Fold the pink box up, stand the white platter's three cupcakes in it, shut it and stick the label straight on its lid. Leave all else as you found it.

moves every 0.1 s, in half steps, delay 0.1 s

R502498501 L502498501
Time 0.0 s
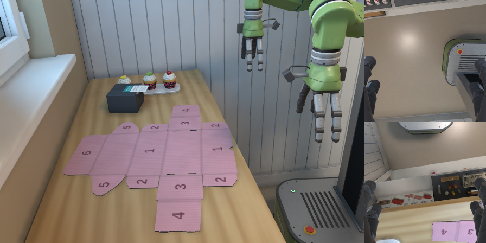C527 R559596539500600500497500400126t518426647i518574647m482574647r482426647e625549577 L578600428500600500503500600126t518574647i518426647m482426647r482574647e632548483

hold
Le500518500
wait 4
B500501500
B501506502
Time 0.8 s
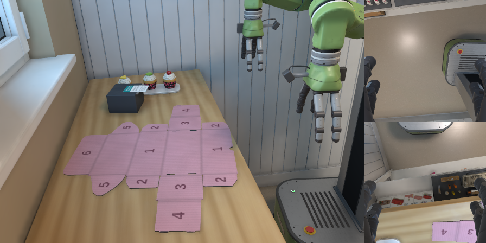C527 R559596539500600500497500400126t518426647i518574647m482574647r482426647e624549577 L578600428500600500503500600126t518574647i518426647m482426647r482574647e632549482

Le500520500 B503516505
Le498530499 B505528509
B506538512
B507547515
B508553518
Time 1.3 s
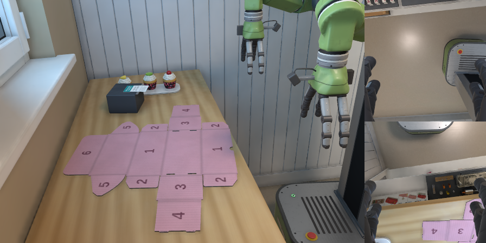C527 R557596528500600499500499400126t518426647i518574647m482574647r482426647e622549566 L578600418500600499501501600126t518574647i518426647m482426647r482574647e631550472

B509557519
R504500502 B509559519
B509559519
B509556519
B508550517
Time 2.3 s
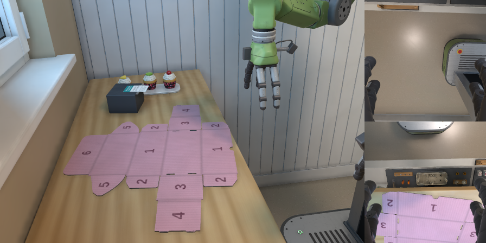C527 R552596464500600501511501401126t518426647i518574647m482574647r482426647e611549511 L585601357500600500489500599126t518574647i518426647m482426647r482574647e631550419

hold
hold
hold
hold
hold
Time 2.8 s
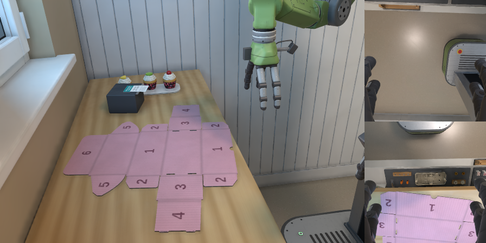C527 R552596464500600500511500401126t518426647i518574647m482574647r482426647e611549510 L586600357500600500489500599126t518574647i518426647m482426647r482574647e631550417

hold
hold
hold
hold
E499500
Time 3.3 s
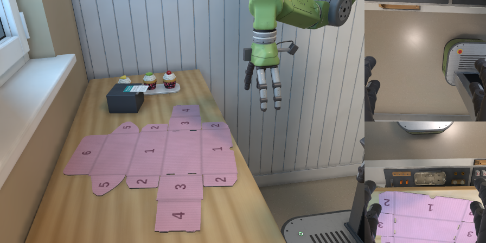C527 R552596463500600500511500401126t518426647i518574647m482574647r482426647e611549510 L586600356500600500489500599126t518574647i518426647m482426647r482574647e631550417

E483497
E455492
E425486
E408482
E413483
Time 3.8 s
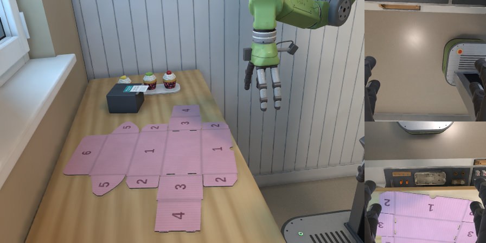C527 R552596463500600500511500401126t518426647i518574647m482574647r482426647e611549510 L586600356500600500489500599126t518574647i518426647m482426647r482574647e631550417

E439488
hold
hold
hold
hold
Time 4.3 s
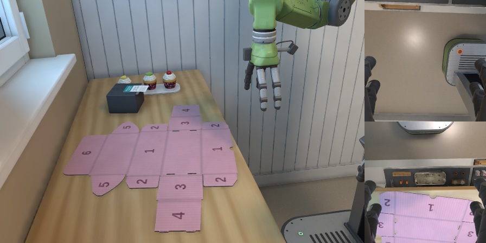C527 R552596463500600500511500401126t518426647i518574647m482574647r482426647e611549510 L586600356500600500489500599126t518574647i518426647m482426647r482574647e631550417

hold
hold
R454504538514482519500t500502500i500498500m500498500r500502500 L476502504500522504500t500498500i500502500m500502500r500498500
R407510576529464539500t500508500i500492500m500492500r500508500 L449506505501544508500t500492500i500508500m500508500r500492500
R383504592538454546500t500512500i500488500m500488500r500512500 L435508506501556510500t500488500i500512500m500512500r500488500
R381492591544450544500t500511500i500489500m500489500r500511500 L435508506501556510500t500489500i500511500m500511500r500489500
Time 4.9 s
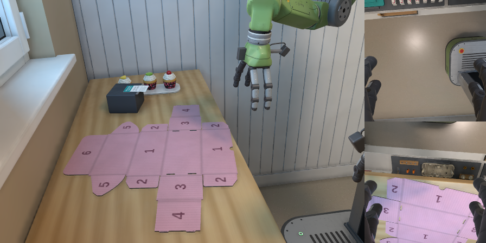C527 R542597471487599509523511403126t518429647i518571647m482571647r482429647e611550511 L581601356498600501504500600126t518571647i518429647m482429647r482571647e630551416

R381478589550446543500t500509499i500489499m500489499r500511499 L435506508501556512500t500491500i500511500m500511500r500489500
R381466587558444542500t500506500i500489500m500489500r500511500 L435504510499556512500t500494500i500511500m500511500r500489500
R386452580567440540500t500505500i500489500m500489500r500511500 L433502512499556512500t500496500i500511500m500511500r500489500
R391442572573438539500t500505500i500488500m500488500r500512500 L433500512499556512500t500495500i500511500m500511500r500489500
R400434557579438535500t500507500i500489500m500489500r500511500 L432500514499554514500t500493500i500511500m500511500r500489500
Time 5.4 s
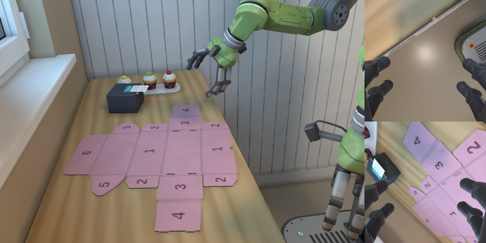C527 R510591493444576533550562440094t518443647i518553647m482553647r482447647e611553512 L563603358490599504552502585095t518557647i518447647m482447647r482553647e623553410

R410430542582440530500t500508500i500489500m500489500r500511500 L432500516499554514500t500492500i500511500m500511500r500489500
R424432523586440526500t500509500i500488500m500488500r500512500e507504509 L432496520497554514500t500492500i500512500m500512500r500488500
R435438508588442522500t500509500i500488500m500488500r500512500e507498507 L432494522497556514500t500492500i500512500m500512500r500488500e465508483
R449446491589444520500t500509500i500488500m500488500r500512500e509506509 L432494524497556514500t500491500i500512500m500512500r500488500e479506490
R458452478589446518500t500509500i500488500m500488500r500512500 L432492524497554516500t500491500i500512500m500512500r500488500
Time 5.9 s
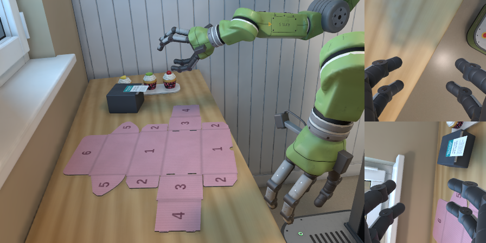C527 R487573502412533533542587525065t518455647i518536647m482536647r482464647e612554514 L544603363482598509586511550068t518546647i518463647m482463647r482537647e614554405

R469464465591446516500t500511500i500495500m500495500r500505500 L431488528497554516500t500490500i500511500m500511500r500489500
R478476456591446516500t500512500i500494500m500494500r500506500 L433488530495554516500t500488500i500506500m500506500r500494500
R487490447591446514500t500512500i500496500m500496500r500504500 L435488532495554516500t500488500i500504500m500504500r500496500
R494498439591448516500t500503500i500494499m500494499r500506499 L435486534494554518500t500494499
R498500434591448518500t500511497i500480494m500480494r500520494 L434484538494554518500t500493498i500513496m500513496r500487496
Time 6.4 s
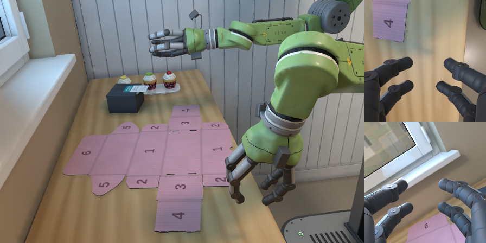C527 R478564490400504497499533594035t518473647i518524647m482524647r482476647e614555516 L524601371475595517597525498037t518528647i518476647m482476647r482524647e603552401

R500502432589448520500t500504500i500499500m500499500r500501500 L434482540494552518500t500497500i500501500m500501500r500499500
R498496432588446524500t500510498i500490497m500490497r500510497 L434480542494552518500t500496499i500506498m500506498r500494498
R496490435588448528500t500499502i500509503m500509503r500491503 L435478546492552519500t500489497i500511496m500511496r500489496
R493488441587450532500t500498501 L437476548492552519500t500499501i500496501m500496501r500504501
R492488451587450534500r500492502e450486497 L439476549492552519500t500501501
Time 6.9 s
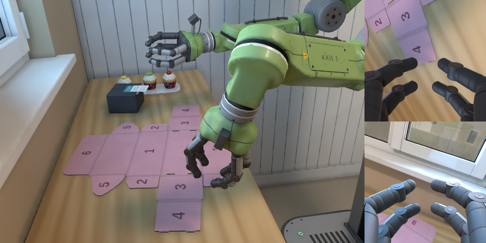C527 R477564473409502459462461584018t518481646i518515645m482515645r482485645e609554516 L508597381471593524583537457022t518522645i518484645m482484645r482516645e594550401

R493494465587450534500e446482499 L441474551492552521500t500505502e476486500
R496502480589450534500i500502500m500502500 L445472553492552521500
R498514498589452532500 L447470555492550521500
R499520514588452530500 L446468557494550522500
R499530536588452526500 L448470559494548522500
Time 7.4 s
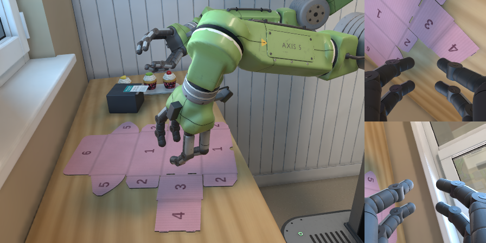C527 R476565464430522432461408511029t518477647i518523647m482523647r482477647e597551516 L492590394468589531546544423029t518523646i518478647m482478647r482522647e584545402

R499532556588452524500 L450468558492546523500
R501532578590450520500 L454466560492546523500
R503532599591450514500 L458466562492546523500
R505524621590452508500 L458464562492546523500
R508518627582456504500 L462466559494542522500
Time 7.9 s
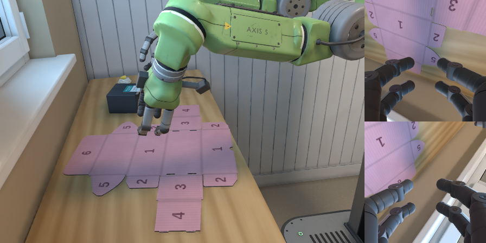C527 R476575480451563440494429430030t518477647i518523647m482523647r482477647e584544519 L479582410466585540501543410030t518523646i518477647m482477647r482522647e574539405

R506508587554470501500 L478476538497526514500
R505502533
L504498500500500502500
R504496496
hold
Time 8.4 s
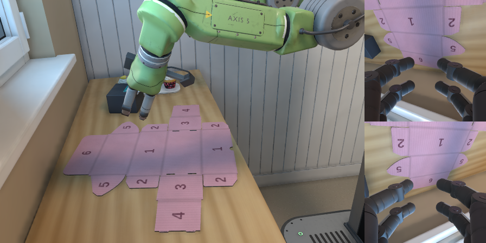C527 R477578499461582459514461409030t518477647i518523647m482523647r482477647e578540521 L473578418466583544479539410030t518523646i518477647m482477647r482522647e570536407

R502506498 L502506500
R502522500e496514500 L502520502e496522500
R502536500e496532498 L502536502e496540500
R502548500e494550499 L504550500e496554500
R502554498500500500500e496554500 L502554500e496552500
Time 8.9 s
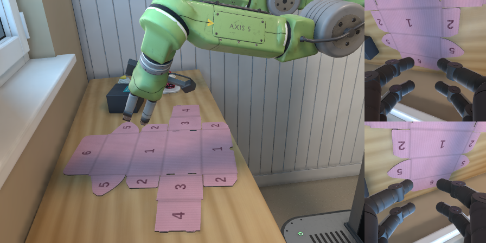C527 R477582499461583459513461409030t518477647i518523647m482523647r482477647e578543521 L473582418465583544479539410030t518523646i518477647m482477647r482522647e570540407

R502560498e496552500 L504558500e498552500
R502554500e496550500 L502552500e496546500
R504546500e496548500 L504548500e496544500
R504544500e496546500 L502544500e496542500
R502544500e496544500 L502542500e496544500
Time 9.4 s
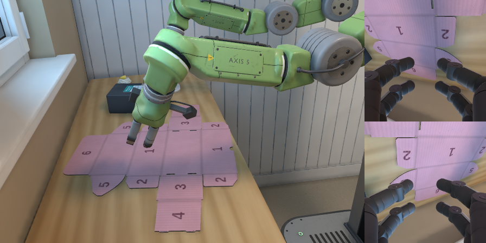C527 R477597499461583459513461409030t518477647i518523647m482523647r482477647e578557521 L473597418465583544479539410030t518523646i518477647m482477647r482522647e570554407

R502542500e494544499 L502542500e496544500
R502534500e494542499 L502534500e496542500
R502522500e494532499 L504522500e496530500
hold
L504500500
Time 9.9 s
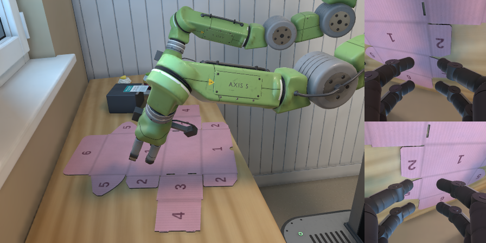C527 R477607499461583459513461409030t518477647i518523647m482523647r482477647e578568521 L473607418465583544479539410030t518523646i518477647m482477647r482522647e570565407

hold
hold
hold
R502536500 L502534500
R504572498 L504570498
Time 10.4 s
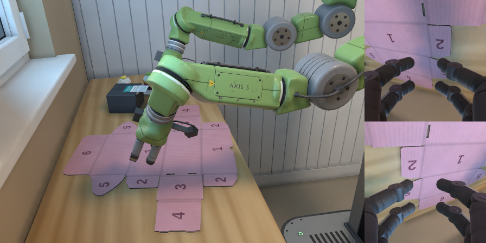C527 R477607499461583459513461409030t518477647i518523647m482523647r482477647e578568521 L473607418465583544479539410030t518523646i518477647m482477647r482522647e570565407

R506590499 L506588499
R504580498 L504578498
R504560500 L506560499
R506538501502502500500 L506538501
R508516499 L506516503500500502500
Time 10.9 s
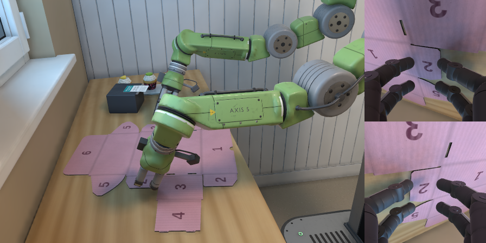C527 R477626498462583459513461409030t518477647i518523647m482523647r482477647e579574521 L474626418466583544479539410030t518523646i518477647m482477647r482522647e571569407

R513506495500500500500 L512504503
R521506494500498500500 L528504505500498500500
R529504495500496500500 L542504504500496500500
R536504497500494498500 L554504503500494500500
R540504500498492498500t501497501 L560504504500494498500t501503501
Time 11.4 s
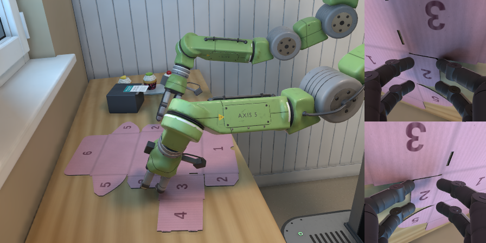C527 R481627497461583460514462409028t518479646i518523647m482523647r482477647e582576521 L478627418464583543480538410028t518521646i518477647m482477647r482522647e576574408

R542504500498492498500 L566502502500492498500
R544504500500492500500t501496501 L570504502502492498500t501503502
R546504500500492500500 L570504502502492498500
R546504500500490498500 L570504502500492498500
R542506500500490498500t501496501 L566504502500492498500t501504501
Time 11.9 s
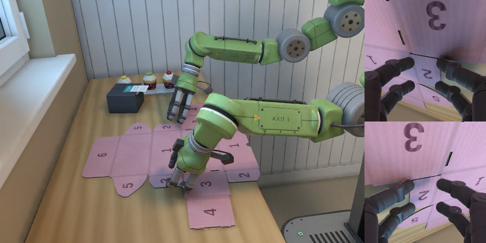C527 R490627497464583457520462410029t518478646i518523647m482523647r482477647e590578521 L493627418461583541486538409028t518522647i518477647m482477647r482522647e592585411

R540506500498492498500 L562504502502492498500
R536506499498494498500t501495501 L554504501502494498500
R530506499500494498500 L544506500500494498500
R520506500 L528506501t500504501
Rt501495502 Lt500505501
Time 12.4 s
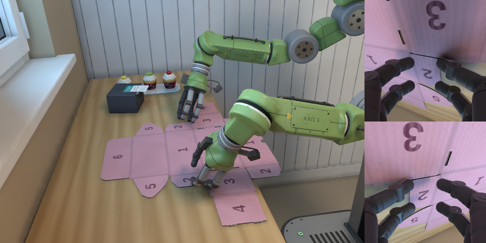C527 R500627497467583455527462411029t519478646i518523647m482523647r482477647e597580521 L508627419458583538492538408028t519522647i518477647m482477647r482522647e607591414

hold
hold
R505478507496500496500 L507476495504500498500t501506501
R517456514491500493500 L519452490511500495500
R551458531475498484500t500498500 L556458481527502488500t500501500
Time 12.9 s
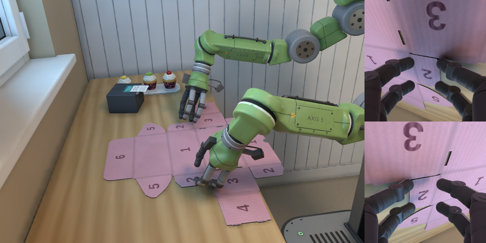C527 R500626498469583454526461412031t519475647i518523647m482523647r482477647e597579521 L509626418459583539493539408031t518524647i518477647m482477647r482522647e607591414

R594484545460496472500t499503499 L601484477544504480500t500497500
R614498553451496465500 L625500473554506477500t499496499
R620504553449496463500 L627504474557506475500
R618508553449494463500 L625508475557506475500
R612514549449494465500 L619512477556506477500
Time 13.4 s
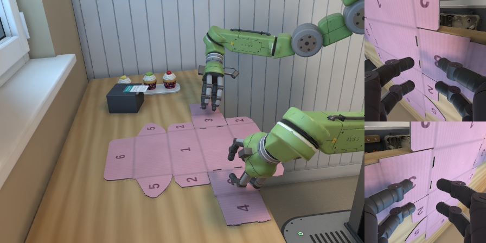C527 R523621508487569428515430430031t518476647i518523647m482523647r482477647e603576527 L533621413473568568499570429030t518523647i518477647m482477647r482523647e615589410

R591530535448494473500t500501500 L596530487558506485500
R569550514446496481500 L568550500559504493500
R544564498447498489500 L541564512554500501500e483496468
R525562490454500496500 L523564516546498506500e475500466
R513538491472502499500 L513540513528498505500e480502476
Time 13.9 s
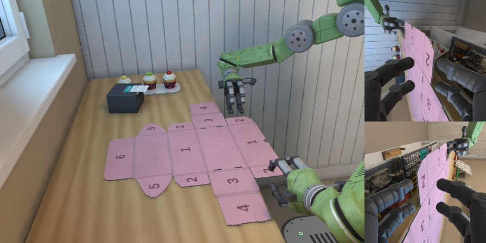C527 R544629514501529404500404471030t518477647i518523647m482523647r482477647e600576535 L554629412480529594505596472030t518523646i518477647m482477647r482523647e618586405

R506514497
L504498500
hold
L502500500
hold
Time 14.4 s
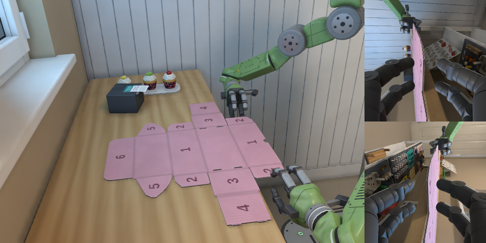C527 R545634513500517401500401483030t518477647i518523647m482523647r482477647e597579538 L556634414479517596503599484030t518523646i518477647m482477647r482523647e616586402

R501500488t500506500i500495500m500495500r500505500e509510489 L499500512t500496500i500505500m500505500r500495500e500498500
R505500468e509508489 L499498532e512510523
R510500453t500506500i500495500m500495500r500505500e527514468 L500500548t500496500i500505500m500505500r500495500e514510521
R509498449t500506500i500495500m500495500r500505500 L499500552t500496500i500505500m500505500r500495500
R509498447t500506500i500495500m500495500r500505500 L497498552t500496500i500505500m500505500r500495500
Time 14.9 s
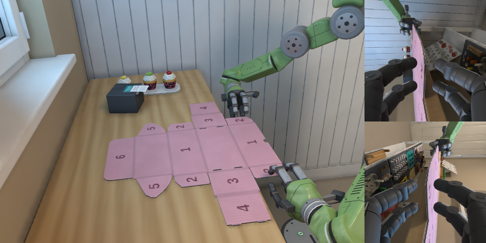C527 R546634507500517402500402483020t518483647i518519647m482519647r482481647e600580534 L555634419479517596504599483022t518519646i518482647m482482647r482518647e618587406

R507498448t500506500i500495500m500495500r500505500 L495498554t500496500i500505500m500505500r500495500
R507500448t500506500i500495500m500495500r500505500 L495500554t500496500i500505500m500505500r500495500
R507500448t500506500i500495500m500495500r500505500 L497500552t500496500i500505500m500505500r500495500
R506498460t500506500i500495500m500495500r500505500 L498500540t500496500i500505500m500505500r500495500
R504498480i500494500m500494500r500505500 L500498520t500496500i500505500m500505500r500495500
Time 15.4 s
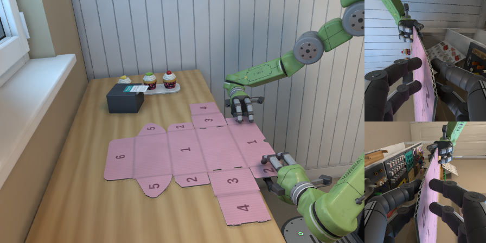C527 R547634493500518402500402482004t518492647i518512647m482512647r482488647e607583527 L554634433479517596504599483009t518513646i518488647m482488647r482512647e623589413

Rt500501499i500494500m500494500r500505500 Lt500496500i500506500m500506500r500495500e504512502
Rt500503498i500498499m500498499r500501499 Lt500496501i500503500r500498500e502512500
R500492500499500486500t500510495i500490495m500490495r500510495 L500492500505500486500t500496500i500500499m500501499r500499499
R500478500496502461500t500518491i500481489m500481489r500519489 L500478500513500463500t500494497i500510495m500510495r500489495
R498468500493502443500t500521489i500475485m500475485r500524486 L498470500519498446500t500488493i500520489m500520489r500479489
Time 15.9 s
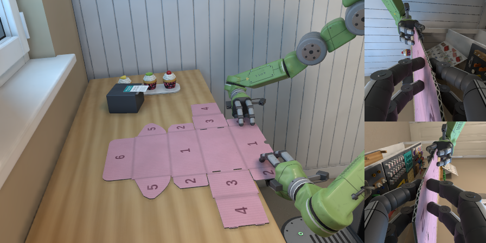C527 R547634491501517401496402483000t518493647i518508647m482509647r482492646e608583526 L553633436480516596507599485001t518509648i518492647m482492648r482509648e624590414

R494466499492504435500i500476486r500522487 L494468499520498440500t500483490i500527485m500529484r500473485
R490468501492506433500i500477487m500474485r500520488e477484508 L490468497520496438500i500525486m500528484r500475486
R486470501494506433500i500478488r500519490e483488506 L486470497520494436500r500477487e485486491
R484470501494508431500r500518490e490494503 L484474497520490436500i500523487
R482472498495512429500e496494502 L482476496520488434500e496496498
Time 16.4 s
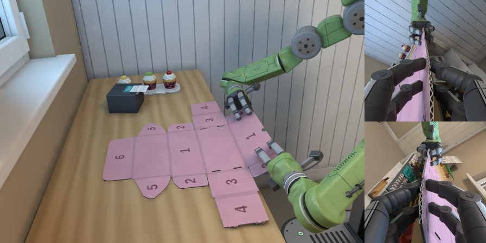C527 R545626490504510401445417490000t518494647i518506646m482509646r482496645e603578528 L551625436483509598556583502000t518508646i518495646m482492647r482505646e619585412

R480474498495516427500 L482476496519486429500
R480478500497518425500e510498497 L482480496517484427500
R478482500499518424500 L480484496515482427500
R476486498503520424500 L478488496515480427500
R476490498507522426500 L478494496511478427500
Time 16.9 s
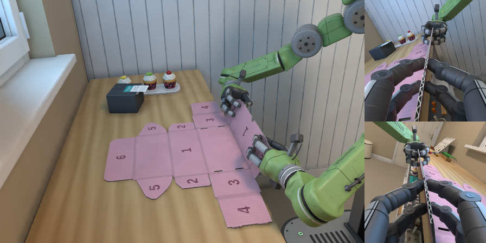C527 R540620490496506400406467501000t518494647i518507646m482510647r482497645e604577527 L545619435475506597592533521000t518508646i518495646m482492647r482505646e620582412

R478496498509524427500 L480498496507478426500
R480502498511524425500i500477487m500472484r500516491 L482504496503478426500t501484491i500524486m500529483r500479488
R484506499515524425500 L486510497501476424500
R488510501519522427500e519496490 L490514499499478424500
R492510501521518428500i500475485m500471482 L494516497497482425500
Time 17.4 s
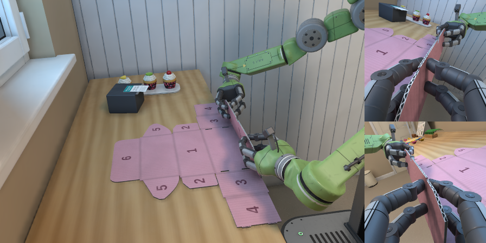C527 R534619489485520403407530520000t518495646i518508647m482510647r482497645e607572526 L539619435465520592587471540000t518506645i518493647m482492647r482505646e622578414

R496504502521512430500e501502494 L496508498497486427500
R498492502516508433500i500474485m500471484e488502499 L500494498498492432500t500486493i500526485
R498482502514504437500e474496504 L500484498500496436500e469476487
R500478502510500439500e459482508 L498478496502500438500e459480484
R496478502510500439500t500518491m500471482r500515492e449480509 L494480495504500440500e475490490
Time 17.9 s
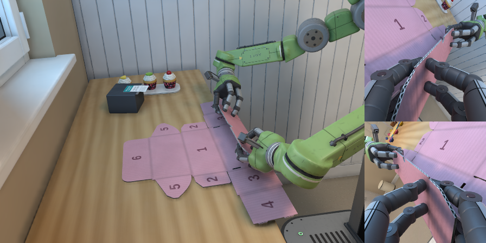C527 R532620489495540408442573535000t518496646i518509647m482511648r482497644e606571525 L538619435476540589550426546000t519506645i518493647m482491648r482505646e618572413

R492480501510500441500e443482511 L490480495503500442500e446480479
R488484501508498440500e437486510 L488484495503502442500i500527484m500530482r500479489e436476476
R486488501508498440500e431484510 L484486495503502442500e432478476
R484496501510498441500 L482494494504500440500
R480498500510498441500 L478496494504500440500
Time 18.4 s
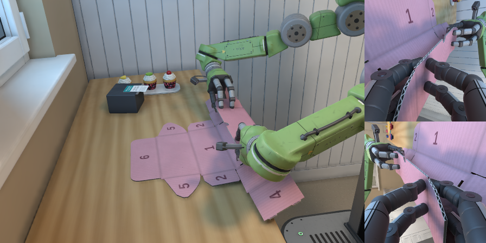C527 R530615488517541410486591539000t518495646i518509647m482510648r482497644e591567527 L536615434498542591506409542000t518506645i518493647m482491648r482505646e604568408

R478502500508498440500i500473484m500470482r500514493 L476500494503502442500
R476508500507498444500 L474504494503502446500
R476510500508498453500 L472506493502502454500t500487493m500531480r500480489
R476510500507498465500m500470481 L472504493501502466500
R474506500 L470500495500500482500
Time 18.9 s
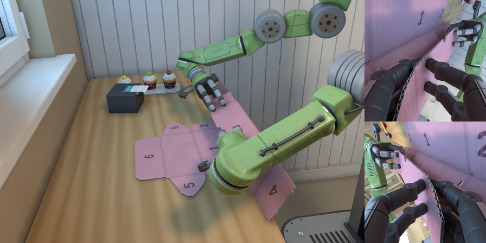C527 R523615488536533412529585544000t518495646i518508647m482510647r482496645e571563530 L530616434517533593462415537000t518506645i518493647m482491648r482505646e585563402

R468500499502498498500 L464492495498500500500
R460494498501498512500 L456488494497500514500
R454492498500500522500 L450486493496502524500
R450490497499500528500 L448486493495502530500
R450488497499498532500 L449486491493500533500t500488494i500528482
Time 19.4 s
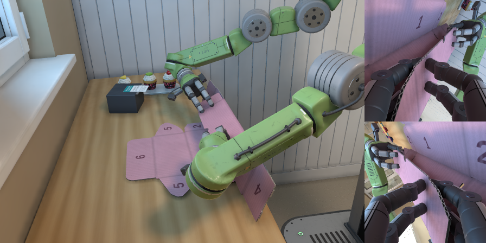C527 R512614487535533412528586544000t518495646i518509647m482509647r482495645e560563530 L518614433517533593464414537000t518506644i518493647m482492647r482506646e573562399

R452488496498498538500 L453488492492500539500
R456490496498500546500 L455488492494500546500
R460496498498500546500 L459494492494500546500
R466504499498498542500 L464502495494500542500
R470510499497498536500 L470510495494500540500
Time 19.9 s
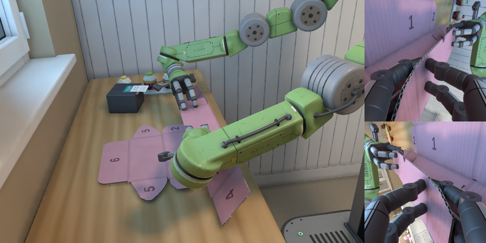C527 R500613485523540411500591541000t518495646i518509647m482509647r482495645e560566530 L506613431505540591492409541000t518506645i518493647m482492647r482506646e573565399

R474518500497500534500 L474516496495500536500
R484518501500500526500 L482516494495500528500
R494510501 L492508495
Rt500517491i500472483m500471481r500515493e504514498 Lt500489495m501531480r501479490e506520503
hold
